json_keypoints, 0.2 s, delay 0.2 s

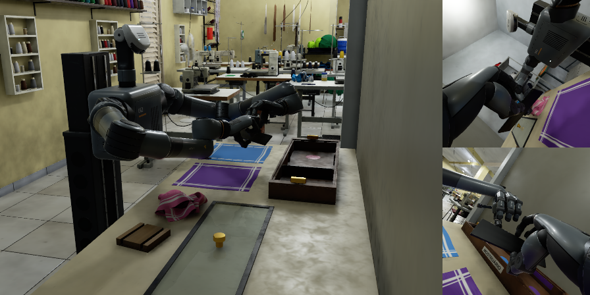R 517 40 146, 48 54 -69, 56 41 72, 23, tips 18 19 108, 26 72 109, 6 45 65, -13 42 58. L 497 102 179, -27 -74 -62, 58 39 -72, 22, tips 17 -28 124, 25 -66 125, 6 -66 125, -14 -66 121. Base. Camera 792 -1398 501, -26 93 -26, 96 26 -1
{"right": {"points": [459.4, -25.1, 228.8, 505.5, 30.8, 130.7, 529.4, 48.6, 161.5], "thumb": [17.5, 19.4, 107.6], "index": [26.3, 72.5, 108.8], "middle": [5.6, 45.0, 64.7], "ring": [-13.4, 42.1, 58.4]}, "left": {"points": [530.0, 190.0, 253.0, 509.3, 109.7, 163.8, 485.2, 93.4, 193.9], "thumb": [17.2, -27.5, 123.8], "index": [25.2, -65.8, 125.2], "middle": [5.6, -65.9, 125.0], "ring": [-14.3, -66.4, 120.8]}, "base": [0.0, 0.0, 0.000]}

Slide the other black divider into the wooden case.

{"right": {"points": [459.2, -25.2, 228.6, 509.5, 34.0, 136.1, 524.9, 45.4, 155.8], "thumb": [18.0, 22.6, 107.1], "index": [26.4, 69.3, 107.4], "middle": [5.6, 45.0, 64.6], "ring": [-13.2, 41.3, 59.0]}, "left": {"points": [517.2, 176.4, 240.4, 497.3, 98.0, 149.3, 471.7, 82.2, 178.1], "thumb": [17.2, -27.2, 123.9], "index": [25.2, -65.7, 125.2], "middle": [5.6, -65.6, 124.7], "ring": [-14.4, -66.5, 120.8]}}
